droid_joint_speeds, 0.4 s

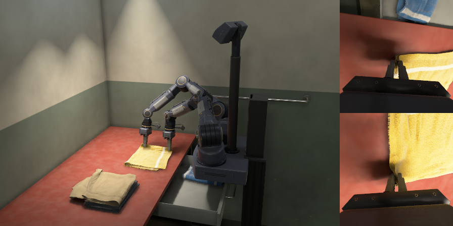R joints 21 60 22 77 -38 46 16, 575 -205 847, 5 21 -98, -1 98 21, 8. L joints -73 93 -49 65 40 64 31, 398 -191 848, 0 17 -99, 0 99 17, 10. Torso joints 582. Base. Camera -194 1737 1768, 27 -91 -32, -96 -28 -2

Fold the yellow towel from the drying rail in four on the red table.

[0.04, -0.04, 0.01, -0.02, 0.02, 0.07, -0.06, 0.50, 0.01, 0.02, -0.01, -0.15, -0.03, 0.11, 0.09, 0.50, 0.000, 0.000, 0.000, 0.000]
